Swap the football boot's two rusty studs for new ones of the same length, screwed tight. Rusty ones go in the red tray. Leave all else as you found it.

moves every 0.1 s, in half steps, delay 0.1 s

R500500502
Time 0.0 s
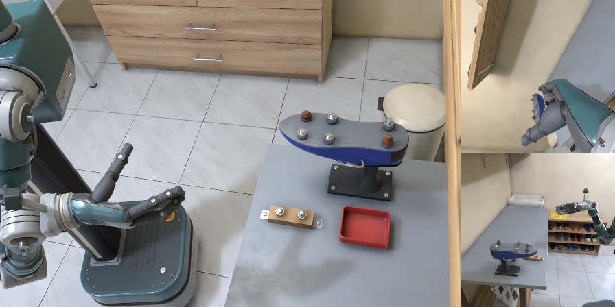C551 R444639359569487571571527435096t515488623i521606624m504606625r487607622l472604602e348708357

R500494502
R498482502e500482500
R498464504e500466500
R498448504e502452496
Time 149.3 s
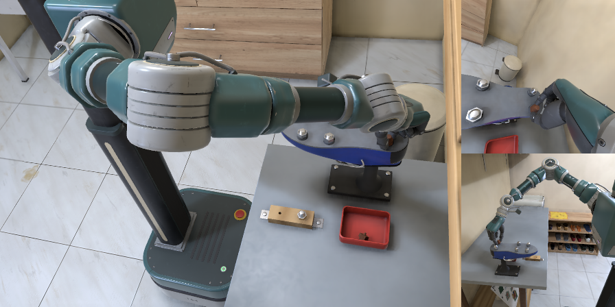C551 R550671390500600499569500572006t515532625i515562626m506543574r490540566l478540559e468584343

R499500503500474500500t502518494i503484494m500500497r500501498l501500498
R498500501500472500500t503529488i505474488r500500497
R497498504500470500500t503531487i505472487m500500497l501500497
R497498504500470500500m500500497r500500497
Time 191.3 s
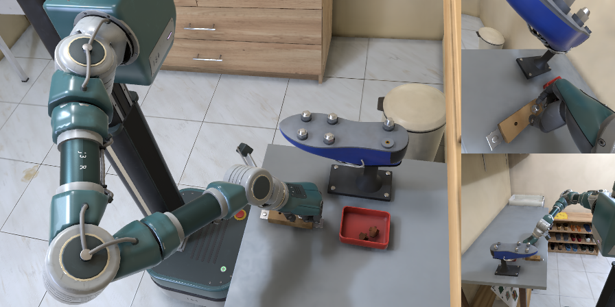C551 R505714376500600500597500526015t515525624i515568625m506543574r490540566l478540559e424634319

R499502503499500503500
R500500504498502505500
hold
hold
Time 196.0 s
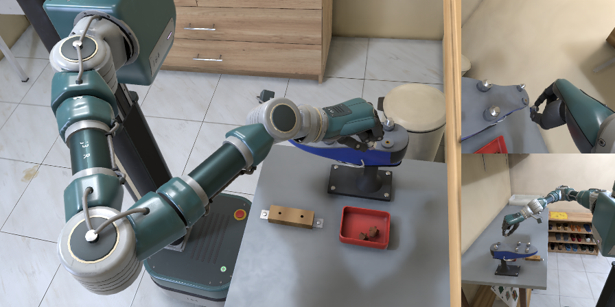C551 R540663385542591495584463540004t515533624i515561626m506544566r490541559l479541554e436626320

R547492524514538563500
R536502519508532557500
R526510515503524548500
R517512511501516536500
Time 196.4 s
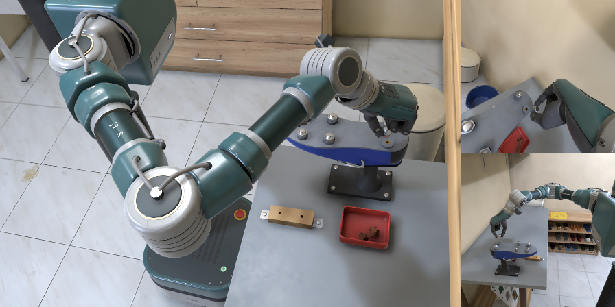C551 R548663389501600499599499514004t515533624i515561626m506544566r490541559l479541554e459619329

R511512508499512523500
R506508506498506513500
R502504504
hold
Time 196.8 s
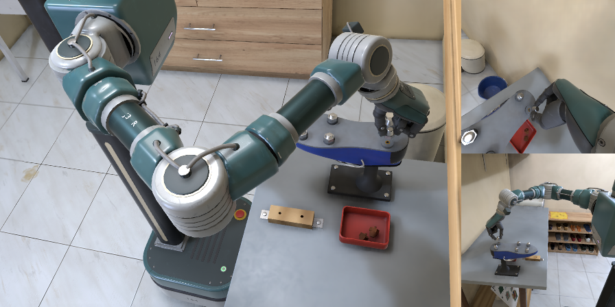C551 R550665390486599500599514507004t515533624i515561626m506544566r490541559l479541554e468617335

hold
R497506504
R497514504501502497500
R497518504
R496516502
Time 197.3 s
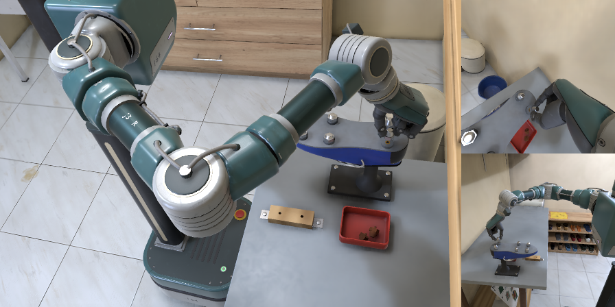C551 R550666390487599500599513507004t515533624i515561626m506544566r490541559l479541554e468618335

hold
hold
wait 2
R498500505
R500502504
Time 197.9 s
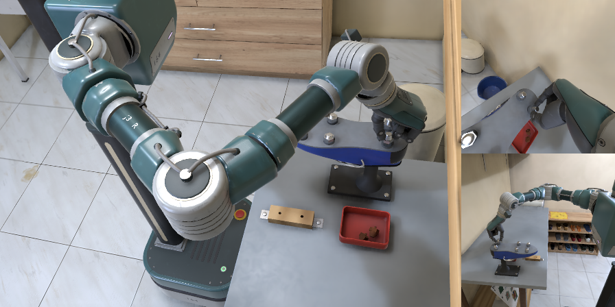C551 R550669390487599500599513507004t515533624i515561626m506544566r490541559l479541554e468619334

R499504503
R500504500
R500504500
R501506502
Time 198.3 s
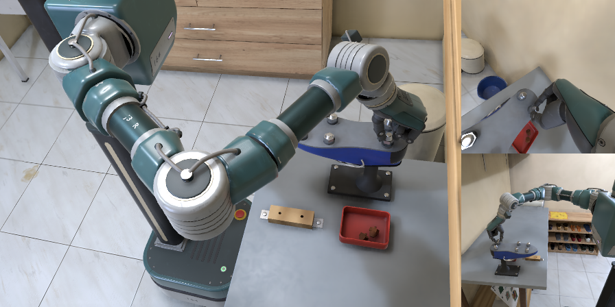C551 R550669390487599500599513507004t515533624i515561626m506544566r490541559l479541554e468620334

R499506503
R499506503
hold
Rt499507499r500501500
hold
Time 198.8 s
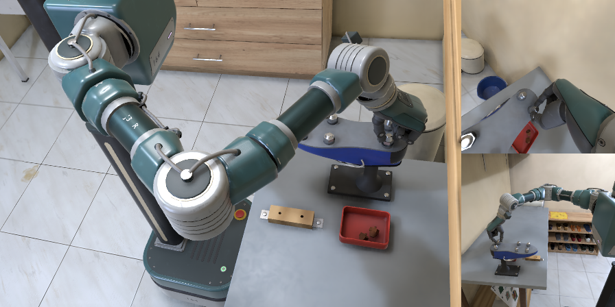C551 R550670390487599500599513507004t515533625i516560626m506544566r490541559l479541554e468620335

hold
R498506501496522497500t501511497i502490497m500501500r499501499l500500499
R496506500494548494500t501513496i502489496m500501498r499501498l500500498
R496506500493568490500i502489496l500501498
R496506500494578489500m500501498r500501498l500501498
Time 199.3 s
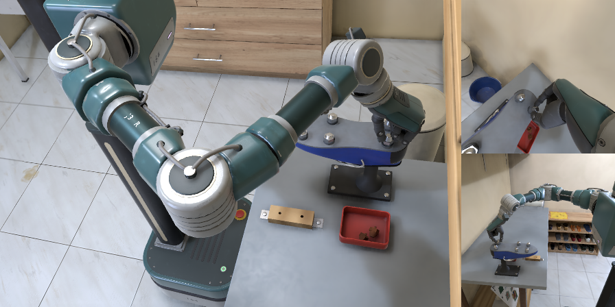C551 R550670390490599500599510487003t514534625i516560625m506545565r490542558l478541553e469620335

R496508500493592488500m500500498r500501498
R493508499495606487500t503512496
R493508499494612489500t503508498i500493498m500499500
R496508500497614495500m500500502r500499502l501499501e564476572
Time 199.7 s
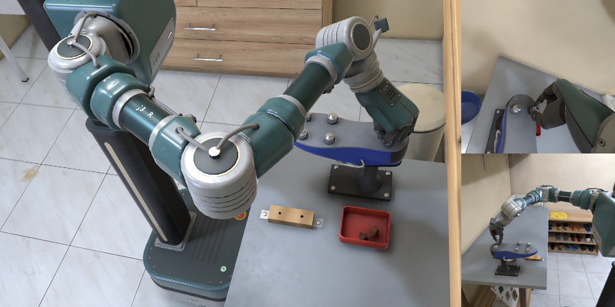C551 R550670390499600501571502430003t514534624i516560625m507545563r490543556l478542551e476620342

R496508500497614499500
R496508500497614499500i501491497m500500503r500499503l501499502
R496510500498614501500
R496508500499614503500
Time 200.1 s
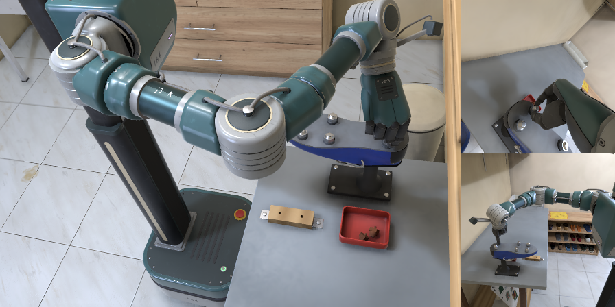C551 R549670390501600501502501400004t514534624i515561626m507544566r490542559l479541553e488618356

R496504502498614501500e535384595
R496502502498614501500t503511497i502491497m500500499r500500499e530422586
R498496501499618498500t502513496i501489497l500500499e524470569
R498500501500616500500t503515496i502488497m500500498r500501498l500501499
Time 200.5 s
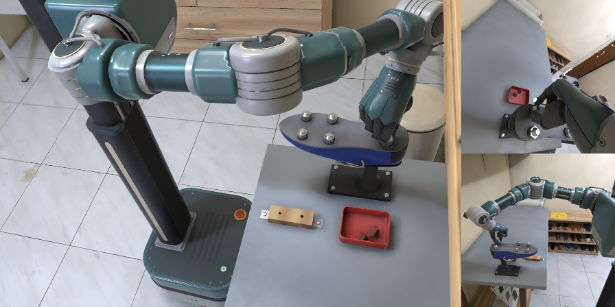C551 R549671390501600500432500427005t515532625i516560625m507544566r490542559l479541553e495604372

R500498500500614500500e512532530
R498500501502614499500t503514496m500501498r500501498l500501499
R497498499502614499500
R497500499502612499500e493522465
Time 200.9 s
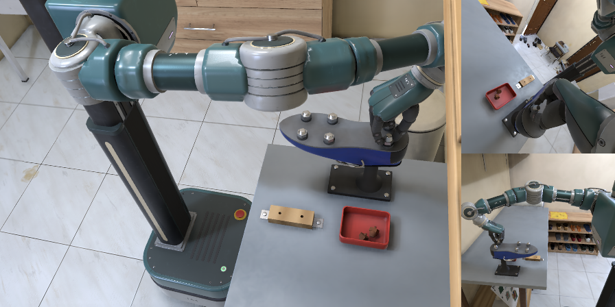C551 R550671390501600500400501497005t515533625i516561626m507545564r490543557l478542552e497608377

R497500499500612500500
R497500499500614500500
R497500499502614499500
R497500499502614499500
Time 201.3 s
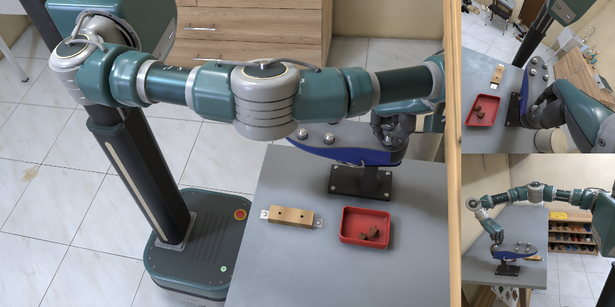C551 R550671390500600499426501567005t515533625i516561626m507545563r490543557l478542551e493610366

R497498499501614497500
R497498499501614497500
R497500499501614497500
R498500501501610497500
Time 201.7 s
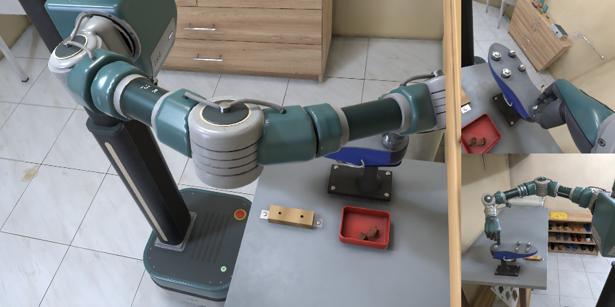C551 R550671390500600499494501600005t515533625i516561626m507545563r490543557l478542551e480607347

R496498502503592496500e444460455
R496498502503570496500
R496498502502540499500
hold
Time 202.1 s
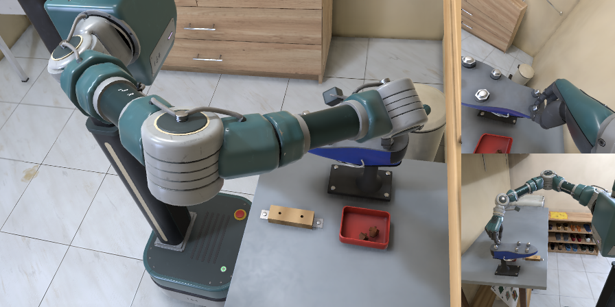C551 R550671390500600500550500587005t515533625i516561626m507545563r490543557l478542551e469600337

R499500503500504500500
hold
hold
hold
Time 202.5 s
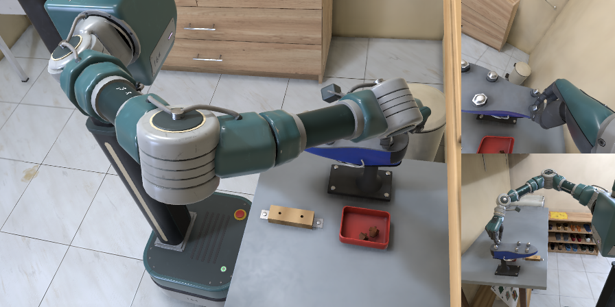C551 R550671390500600500553499585005t515533625i516561626m507545563r490543557l478542551e467598337

Rt502506498i501493498
Rt500501500i500500501
R496500502498498501500t500499500i500501500
R496500502498494501500t500499500i500502500
R497500504500474500500t500498500i500502499
R499500503499450498500t500497500i500502499
R499500503500420500500t500494499i499505499m500498503r500499502l501498502
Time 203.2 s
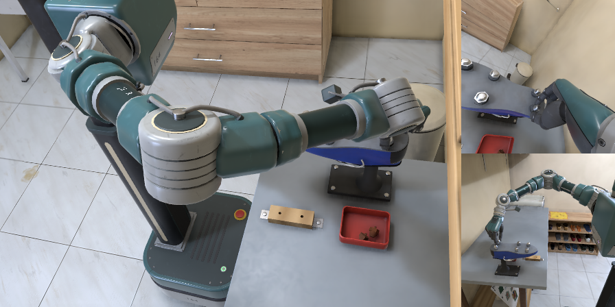C551 R550671390500600500547500588008t515531625i516564626m507545563r490543557l478542551e468600337

R499498503498398501500t500495500m500499503r500497504l500499503
R498500505498384501500i500502500m500499507r500498506l500498505
R498498505500380500500r500499503
R497498504499380503500r500500502
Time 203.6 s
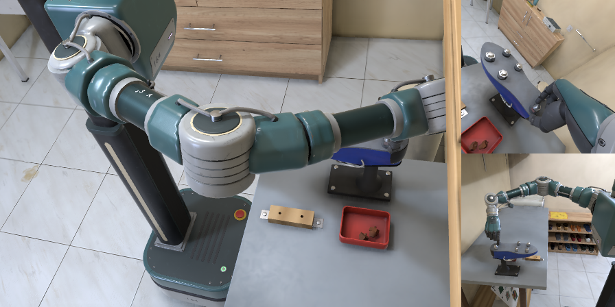C551 R550671390501600499485501599015t515526625i515569625m507544567r490540560l478540554e480608346

R497498504498382501500m500500502r500500502l501500502
R496498505496382502500m500500502
R495498503496380502500r500500502
R495498503496380502500m499500502r500500502l500500502e531488588
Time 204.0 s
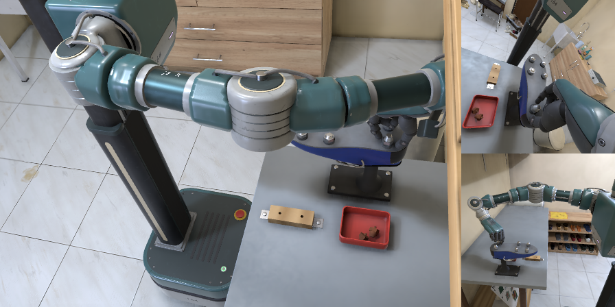C551 R550671390501600501418501557015t515525625i516568626m507543571r490540563l479540558e493612366

R496498502497380499500m499500502r500500502
R497496499497380499500
R497498499496380500500
R497498499497382499500e493452495
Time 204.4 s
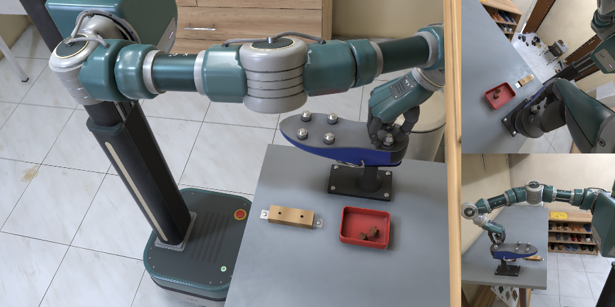C551 R549671390501600501402501478015t515525625i516568626m506543573r490540566l478539559e497608377

R498498501497382499500i499500500
R498498501498382501500
R497498504498382501500
R498498501500382500500
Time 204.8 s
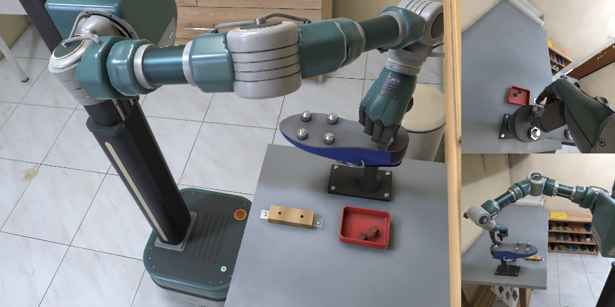C551 R549671390501600500450500414015t515525625i515568626m506543574r490540566l478539560e494597373

R498498501500382500500
R498498501500382500500e454464436
R499498503498382501500
R499498503500382500500
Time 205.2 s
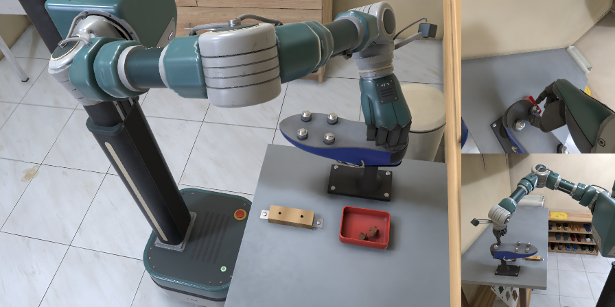C551 R549671389500600500529500404015t515525625i515568626m506543574r490540566l478539560e486589362

R499500503500382500500
R499500503500382500500e435504422
R499500503500386500500
R501498502502406499500e448528437
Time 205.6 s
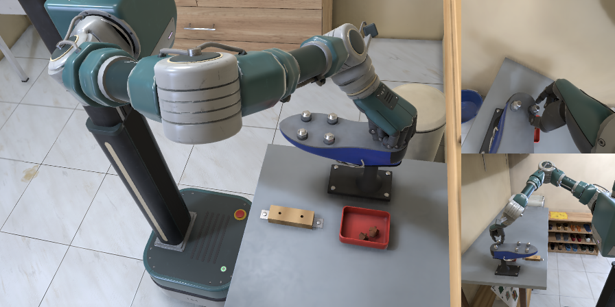C551 R549671389499600499590500456015t515525625i515568626m506543574r490540566l478539560e474587346

R501498502502430499500
R502498499501460497500
hold
hold
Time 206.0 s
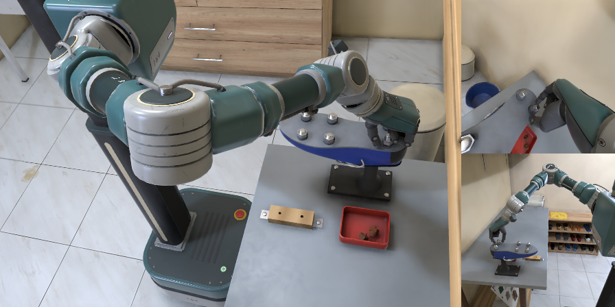C551 R550671389501600499600499507015t515525625i515568626m506543574r490540566l478539560e466591338

R499500503
hold
hold
R497500504501504502500t500504500i500496500
R496500505501506502500t500507500i500494500
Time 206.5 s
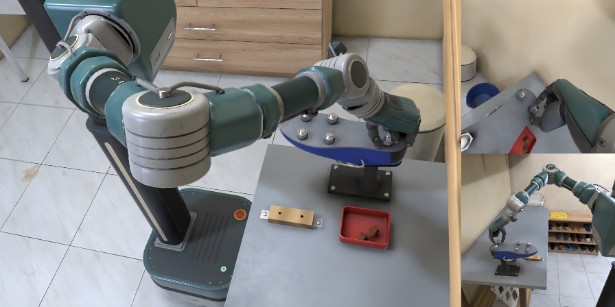C551 R550671389501600500600499507015t515525625i515568626m506543574r490540566l478539560e466591338

Ri500493500
R497498504t500506500i501493500
R497498504500502500500t500506500i501493500
R497498504500506500500t500504499i501496499
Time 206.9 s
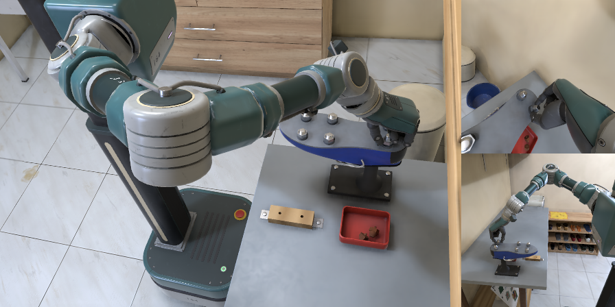C551 R549671390500600500600500505006t515531625i515562626m506543574r490540566l478539560e466591338

R497500504500524500500t500509497i501491497m500500499r500500499l501500499
R497500504500548500500t501514495i502485494m500500497r500500497l501500497
R497500504500580500500t502515495i502484494
R496498502500604500500m500500497r500500497
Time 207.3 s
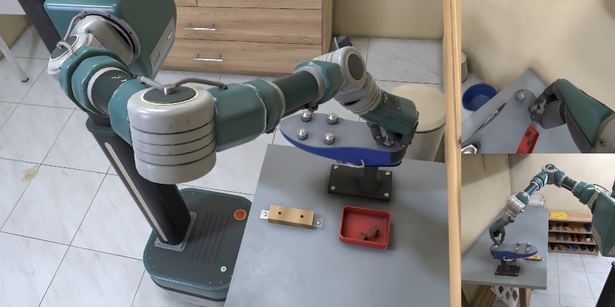C551 R549671390500600501599500488004t514533625i516561626m506544573r490540565l479540559e468591339

R496498502497616499500m500500497r500500497l500500498
R497498504497620499500m500500497l500500498
R497498504498620501500m500500497r500500497l500500498e567510586
R496498502500618500500i502486495m500500497r500500497l501501498
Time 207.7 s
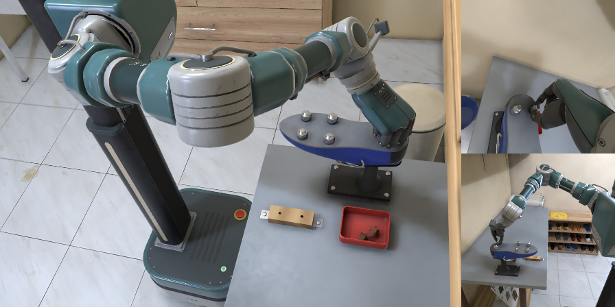C551 R549671390501600500565500424004t515533625i515560626m506544569r490540561l479540555e480591352

R496498502500618500500
R496498502500618500500m500500497r500501497l500501498
R497498504500620500500
R497498504500618500500m500500497l500500498
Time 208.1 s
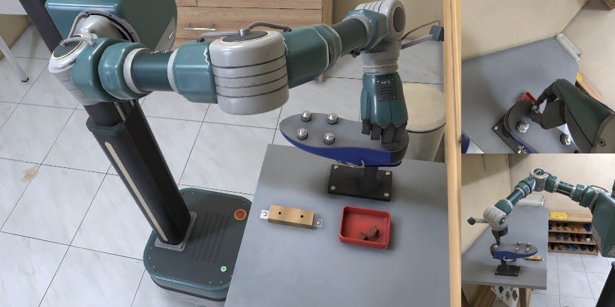C551 R549671390501600500489500401004t515533625i516560625m506544566r490540558l479541553e491596366

R497498504500618500500
R496498502500618500500m500501498r499501499l500501499
R496498502500618500500e516536534
R496498502500618500500
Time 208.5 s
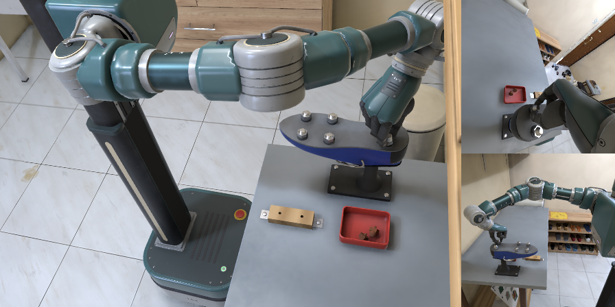C551 R549671390501600500419500441005t515532625i516560625m506544563r490541556l479541551e496605375

R498498501500616500500
R498498501502618499500e495524478
R498498501501618497500
R498498501499618498500
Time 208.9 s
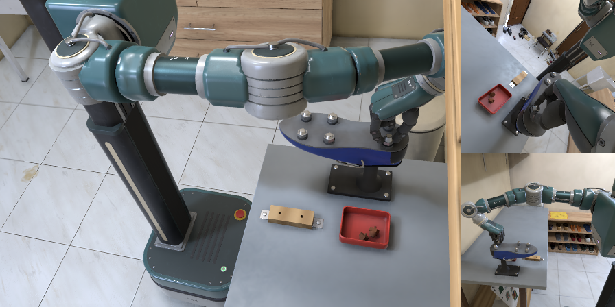C551 R549671391500600500402500518005t515532625i516560625m506545563r490542556l478542551e497611375

R496498502499618498500
R496498502501618497500
R496496502501618497500t504515495i502487496r500501500e431480394
R498498501501620497500
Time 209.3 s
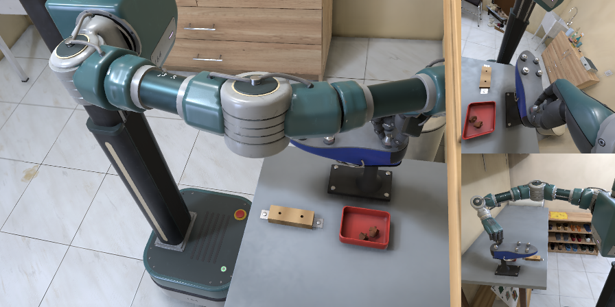C551 R550671390500600499445501584005t514532625i516560625m506545563r490542556l478542551e488610357

R498498501501620497500
R496498502501616497500
R495496503501596497500
R496496505501572497500
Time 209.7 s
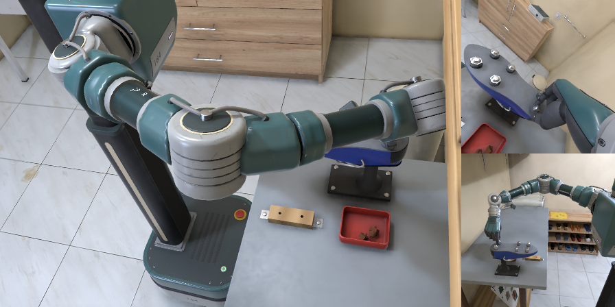C551 R550671390499600499523501597005t514533624i515561626m506545563r490543556l478542551e473603340

R496498505500540496500
hold
hold
hold
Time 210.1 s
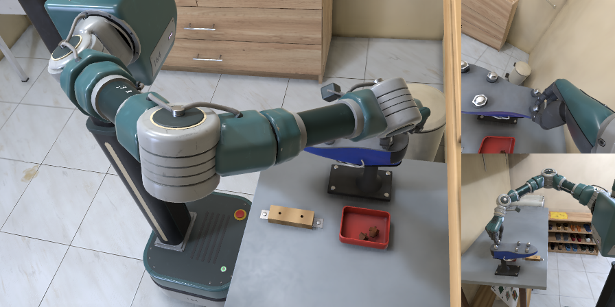C551 R550671390500600500554500584005t514533624i515561626m506545563r490543556l478542551e467597337

Rt502507498i501493498
Rt500501500i500500501
Rt500499500i500501500
R497498504500494500500t500499500i500501500
R499500503500474500500t501498500i500502499
R499500503500450500500t501497500i500503500
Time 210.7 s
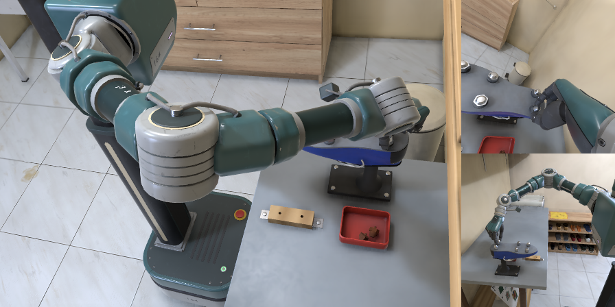C551 R549671390500600500553500585008t514531625i515563626m506545563r490543556l478542551e467597337

R499500503497420499500t501494500i500506500m500499504r500499502l501498502
R499500503497396499500t501496500i500504500r500498506l501497503
R498500505498384501500m500499508l501498506e582534581
R498500505499380503500m500500505r500499503l500500504
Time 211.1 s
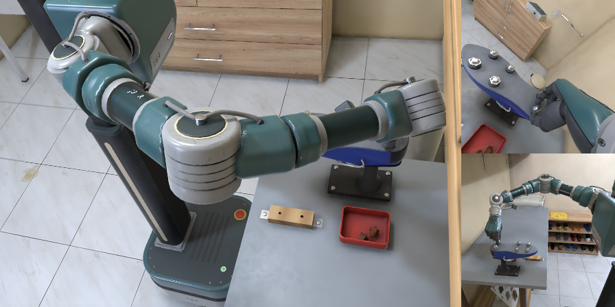C551 R550671390501600499506501600014t515526625i515568626m506544566r490541558l479540553e475606342

R497498504498380501500m500500504r500500502l500500503
R495500503498380501500m500500502r500500502l500500502
R496498502498382501500m500500502
R496498502496382502500m500500502r500500502l500500502
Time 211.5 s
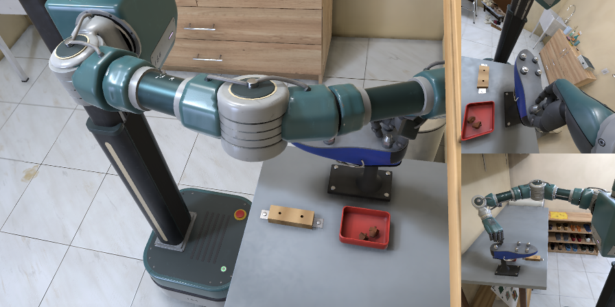C551 R550671390501600500431501573015t515526625i515568626m506544571r490540563l478539557e490610360

R496498502496380502500m500500502r500500502
R496498502496380500500m500500502r500500502
R496498500496380500500l501500501e506468533
R497496499497380499500
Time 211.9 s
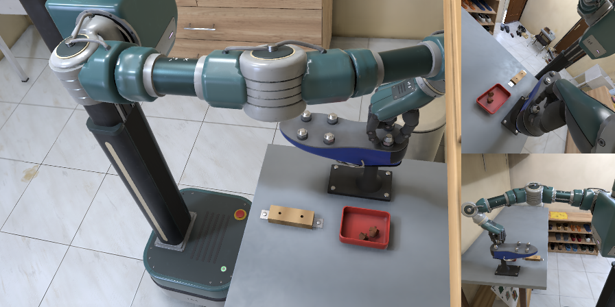C551 R549671391500600501400500500015t515526625i515568626m506543573r490540565l478539559e497610376

R497496499497382499500
R498498501497382499500
R498500501497382499500
R499498503498382501500
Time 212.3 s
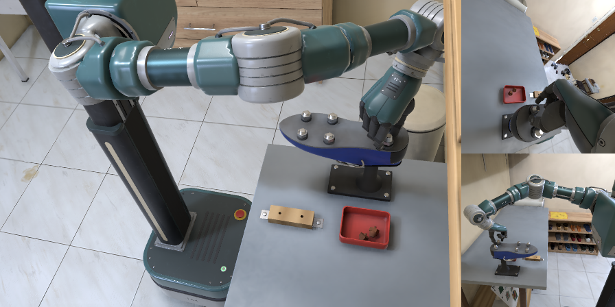C551 R549671390501600500432501427015t515526625i515568626m506543574r490541566l479539560e495601374

R498498501498382501500
R498498501498382501500e462456446
R498498501500382500500
R499498503500382500500
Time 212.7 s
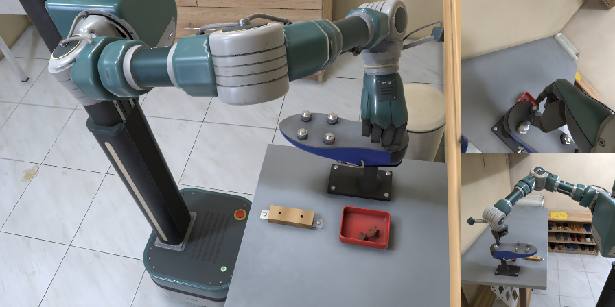C551 R549671390500600500507500400015t515526625i515568626m506543574r490541566l479539560e489592365

R499500503500382500500
R499500503500382500500e437492421
R499500503500382500500
R499498503500386500500
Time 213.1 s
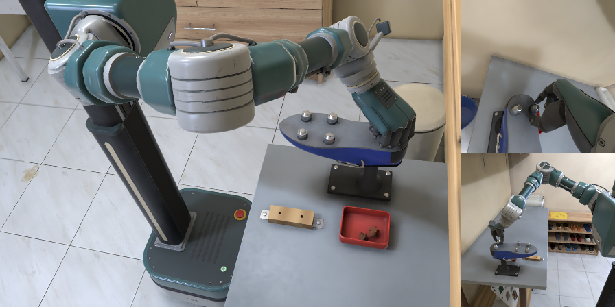C551 R549671390500600499578500437015t515526625i515568626m506543574r490541566l479539560e477587350

R501498502500404500500
R501496502502428499500e462530455
R501498502502462499500
R500500500502486499500
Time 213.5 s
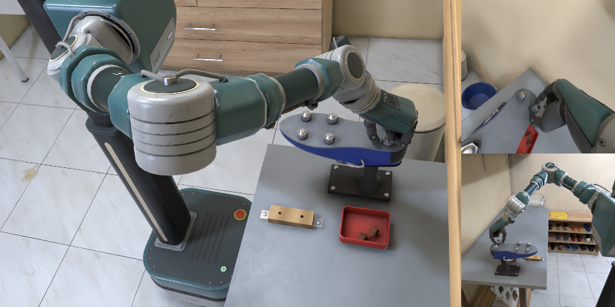C551 R549671390500600499600500500015t515526625i515568626m506543574r490541566l479539560e467590339

hold
hold
hold
hold
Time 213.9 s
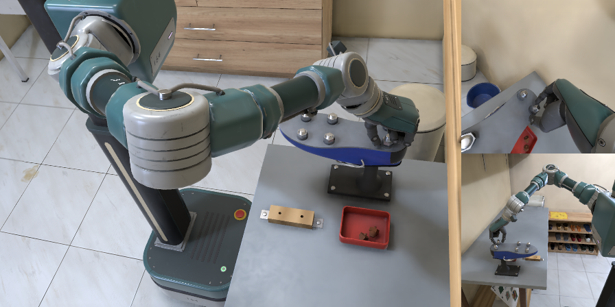C551 R549671390501600500600499506015t515526625i515568626m506543574r490541566l479539560e466592337

hold
R496500502
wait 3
R500500504500502500500t500503500i500495500
R500498504500504500500t500506500i500493500
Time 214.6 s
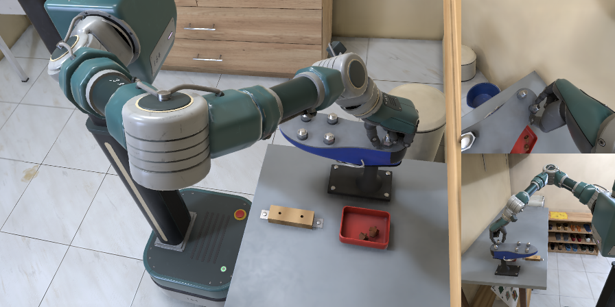C551 R549671390501600500600499506015t515526625i515568626m506543574r490541566l479539560e466592337

R500498504i500493500
R499498503500502500500t500505500i501492500
Rt500505500i500497499
R499500503500506500500t500502499i501495498
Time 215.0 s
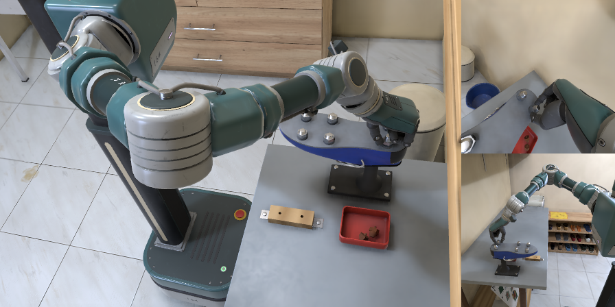C551 R550671390500600500600500504006t515531625i516562627m506544574r490541566l479539560e466592338

R497500504500524500500t500507497i501490496m500500499r500500499l500500499
R497498504500548500500t501512496i502485495m500500497r500500497l500500497
R497498504500580500500t501515496i502484495l501500497
R497498504500604500500t502514496m500500497r500500497
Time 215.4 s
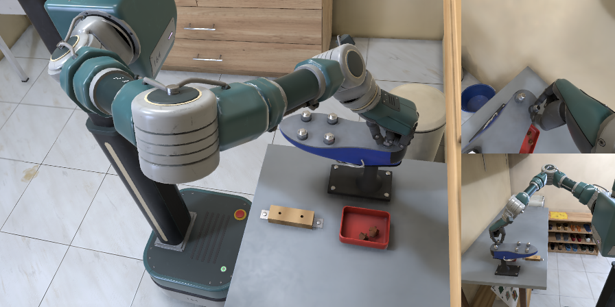C551 R550671390500600500598500482005t515532624i515560626m506544572r490541564l479539558e468592339

R497498504499616498500m500500497r500500497l501501497
R496498502498618501500m500500497e570500583
R496498502498618501500m500500497r500500497
R497498504498620501500m500500497r500501497l500500498
